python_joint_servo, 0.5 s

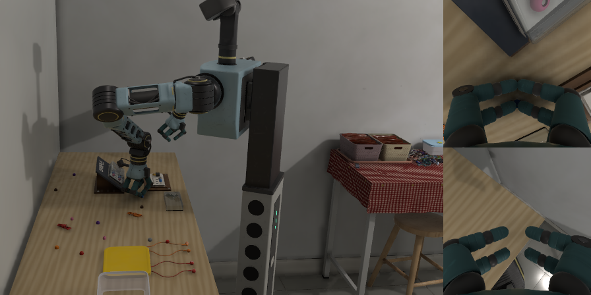R joints 54 89 -84 126 -136 58 -12, 412 -392 83, 39 -17 -91, -42 -91 0, 21, tips 19 -19 109, 19 18 109, -19 18 109, -19 -18 109. L joints 86 26 -127 113 -114 56 -6, 340 88 -4, 3 0 -100, -20 -98 0, 0, tips 19 7 108, 19 -7 108, -19 -9 108, -19 9 108. Torso joints 740. Base. Camera -456 1812 765, 26 -92 -29, -96 -29 6
right.servo_j([0.943, 1.561, -1.461, 2.196, -2.368, 1.015, -0.212])
right.gripper.move(0.021)
right.move_thumb(0.019, -0.019, 0.109)
right.move_index(0.019, 0.018, 0.109)
right.move_middle(-0.019, 0.018, 0.109)
right.move_ring(-0.019, -0.018, 0.109)
left.servo_j([1.504, 0.462, -2.224, 1.974, -1.982, 0.980, -0.106])
left.gripper.move(0.000)
left.move_thumb(0.019, 0.007, 0.108)
left.move_index(0.019, -0.007, 0.108)
left.move_middle(-0.019, -0.009, 0.108)
left.move_ring(-0.019, 0.009, 0.108)
torso.move(0.740)
base.move(0.000, 0.000, 0.000)

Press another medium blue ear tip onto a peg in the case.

right.move_index(0.019, 0.019, 0.109)
right.move_ring(-0.019, -0.019, 0.109)
left.servo_j([1.513, 0.467, -2.221, 1.990, -1.987, 0.987, -0.095])
left.move_thumb(0.019, 0.006, 0.108)
left.move_index(0.019, -0.006, 0.108)
left.move_middle(-0.019, -0.007, 0.107)
left.move_ring(-0.019, 0.007, 0.107)
